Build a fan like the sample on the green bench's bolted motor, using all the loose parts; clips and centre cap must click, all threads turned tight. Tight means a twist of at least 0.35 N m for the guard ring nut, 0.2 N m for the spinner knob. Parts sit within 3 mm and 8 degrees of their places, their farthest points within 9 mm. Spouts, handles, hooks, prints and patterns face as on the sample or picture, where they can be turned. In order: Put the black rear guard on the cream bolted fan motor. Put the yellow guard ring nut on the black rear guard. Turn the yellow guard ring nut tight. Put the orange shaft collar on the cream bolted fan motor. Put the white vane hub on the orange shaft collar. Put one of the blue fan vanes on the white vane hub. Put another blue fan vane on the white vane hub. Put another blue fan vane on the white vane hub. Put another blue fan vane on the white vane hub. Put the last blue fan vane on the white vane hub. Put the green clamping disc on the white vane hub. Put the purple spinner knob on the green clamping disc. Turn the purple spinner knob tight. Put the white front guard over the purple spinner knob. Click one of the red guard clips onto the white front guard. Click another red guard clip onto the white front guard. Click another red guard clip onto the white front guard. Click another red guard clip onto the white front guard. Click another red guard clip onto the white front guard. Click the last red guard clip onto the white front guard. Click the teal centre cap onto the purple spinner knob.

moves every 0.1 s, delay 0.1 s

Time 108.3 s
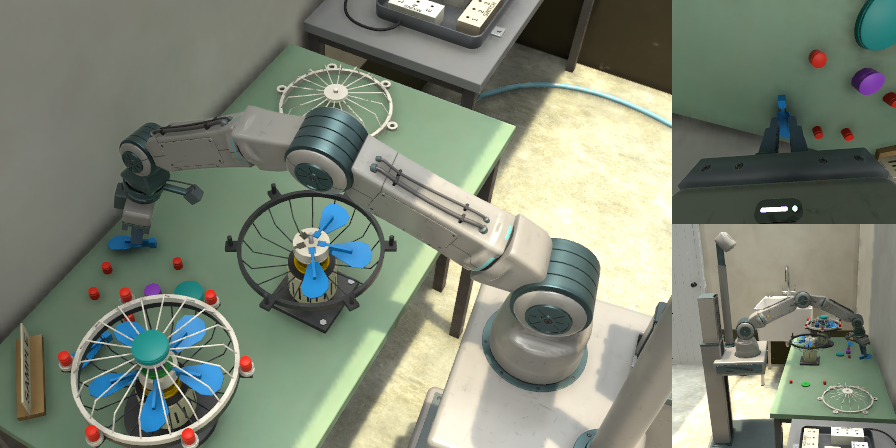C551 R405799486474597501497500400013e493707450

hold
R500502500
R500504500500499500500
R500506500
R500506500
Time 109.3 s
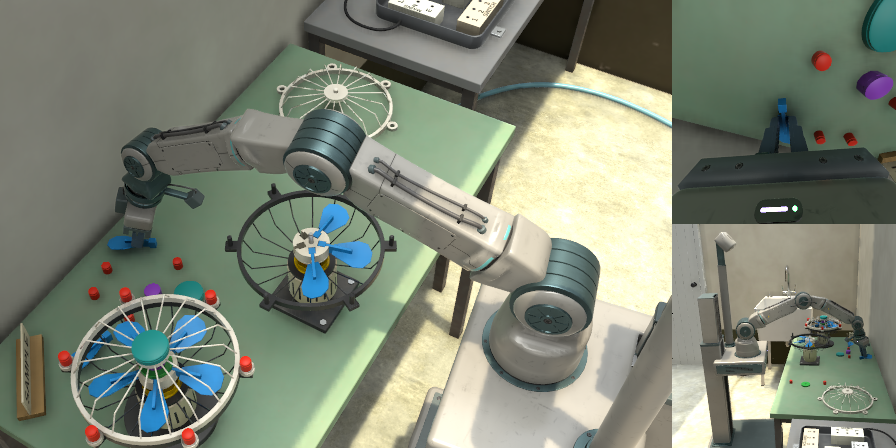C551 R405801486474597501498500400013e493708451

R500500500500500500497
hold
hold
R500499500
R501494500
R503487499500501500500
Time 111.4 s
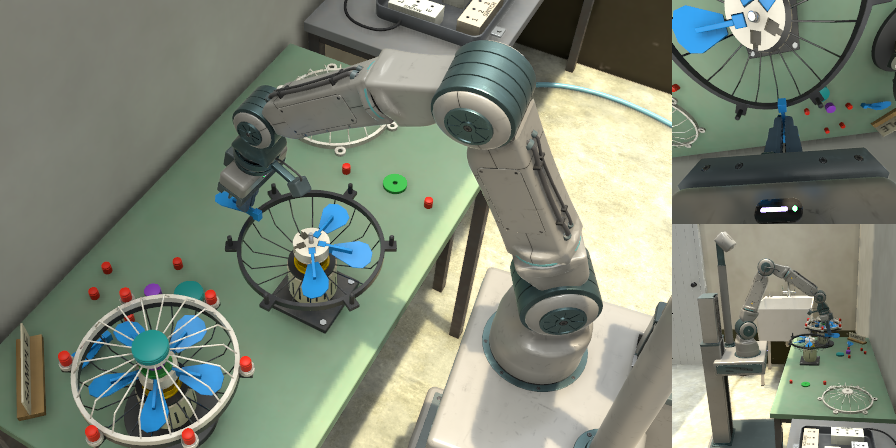C551 R461760471479597515441500420003e540658424

R541501489500513500500
R525506493500508500500
R511510498
R502508500501501499500
hold
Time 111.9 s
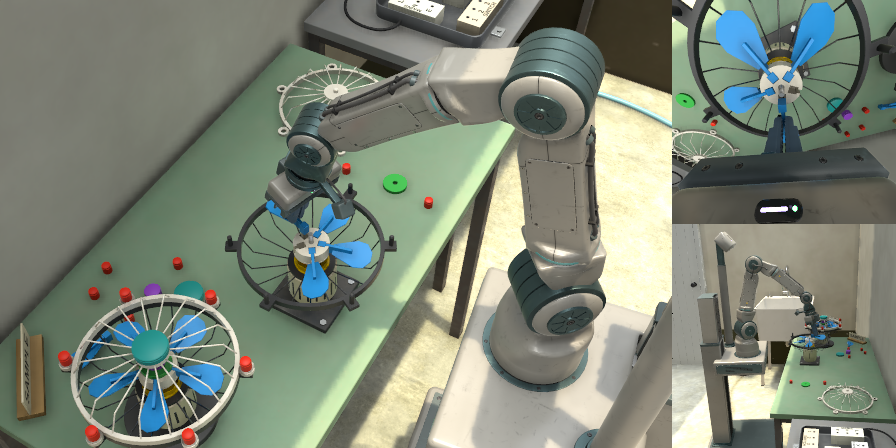C551 R479760466481596519427499432003e555654423

R500499500500500500500
hold
hold
R499501500500501500500
R499502500
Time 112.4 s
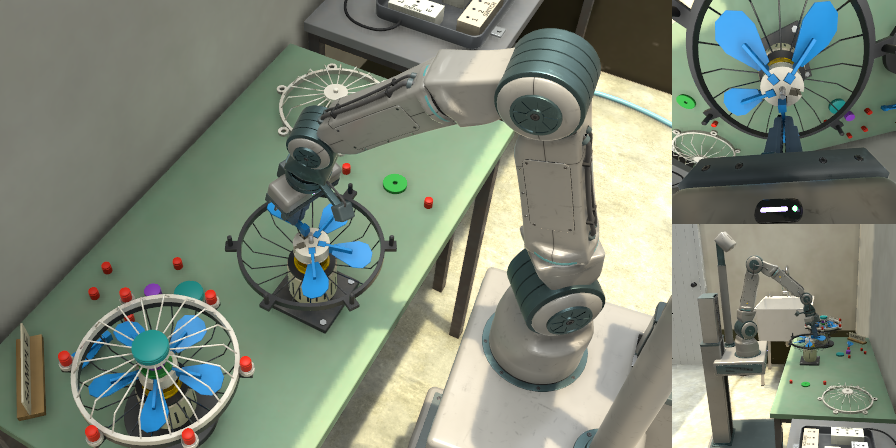C551 R479762466482596519427500432003e554654423

R499504501500501500500
R500504501
R500504500
R500504500
hold
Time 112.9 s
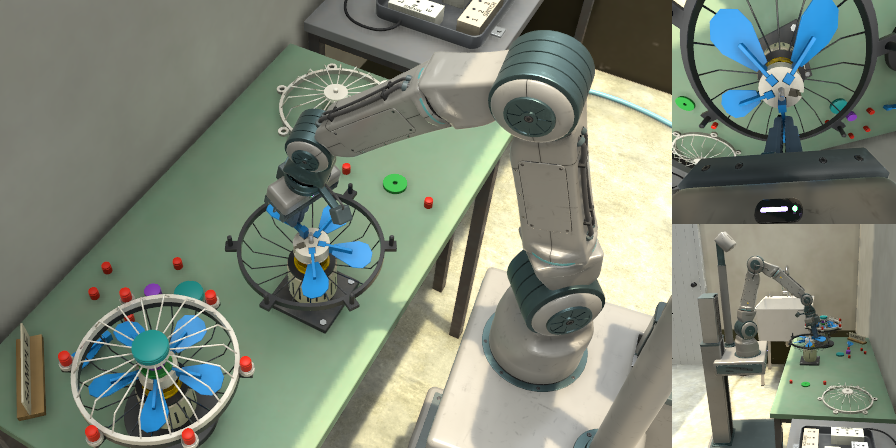C551 R479764466482596519426500433003e552654423

hold
hold
R500504500
R500508500
R500509500
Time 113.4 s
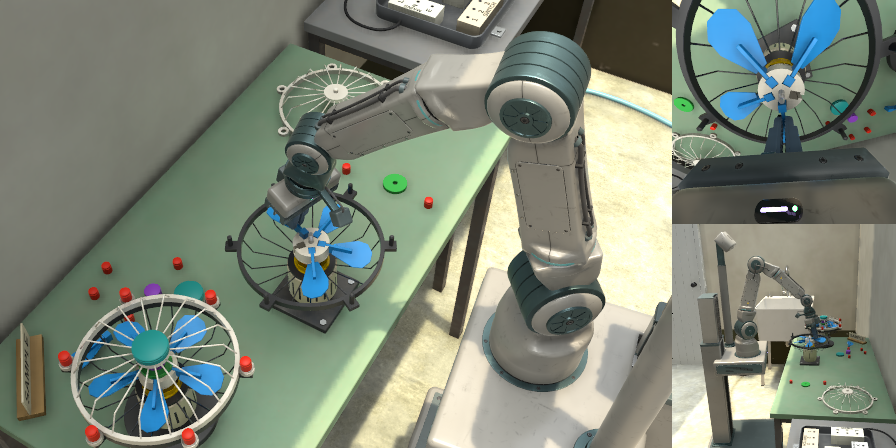C551 R479765466482596520426500433003e551654423

R501508500
R501505500
R500502500500501500510
R500501500500501500506
hold
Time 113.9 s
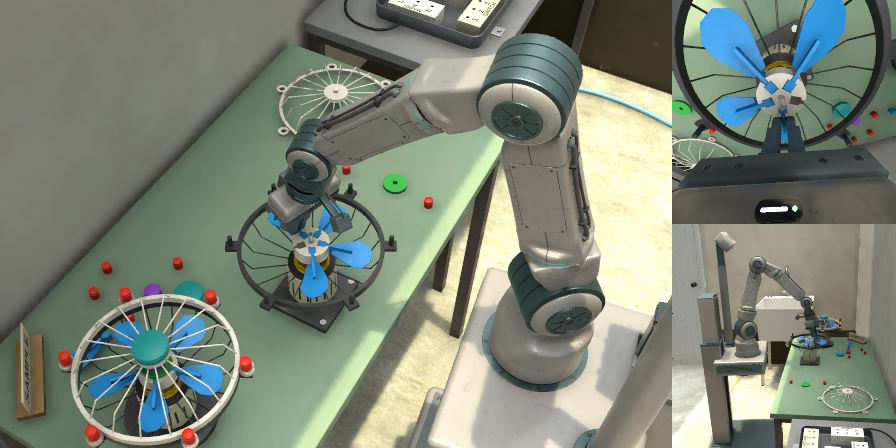C551 R479768466483596520425500434012e549655422

hold
hold
hold
R499494500
R498488500500499500504
R491483496500495498500
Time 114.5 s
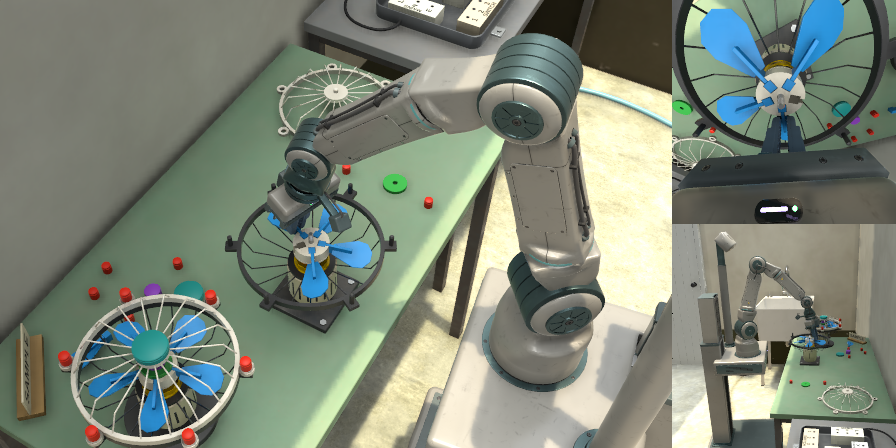C551 R479767466483596520425500434009e549655422

R483483492499490497500
R474487489499485496500
R471492488499483496500
R468495487499482496500
R468496486499481496500
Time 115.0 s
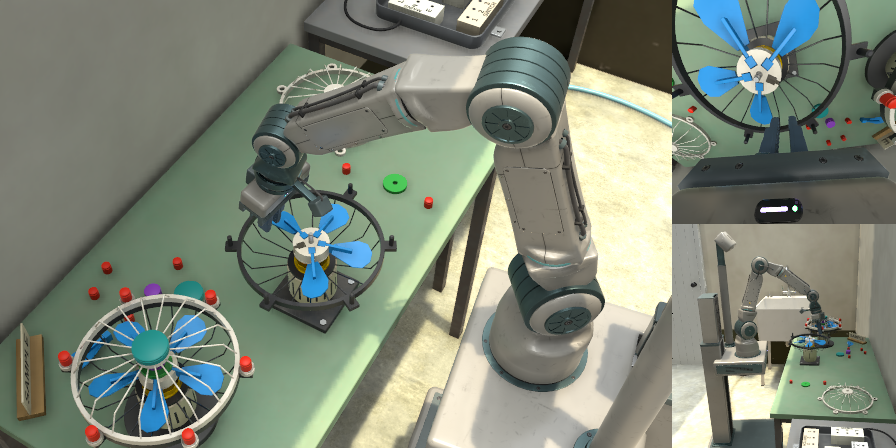C551 R467760461485598515442503418013e546656422

R468496486498481496500
R468497486498482496500
R468498487498482497500
R468498487498481497500
R468498487498481498500e475514499
